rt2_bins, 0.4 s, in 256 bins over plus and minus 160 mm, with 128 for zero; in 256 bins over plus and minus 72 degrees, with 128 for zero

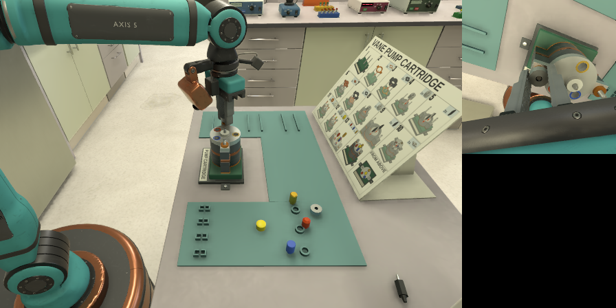R 587 212 122, 0 0 -100, 55 -84 0, 24. Camera 609 -406 496, -1 78 -63, 100 0 -1

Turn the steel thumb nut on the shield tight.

0 128 128 128 128 128 128 218
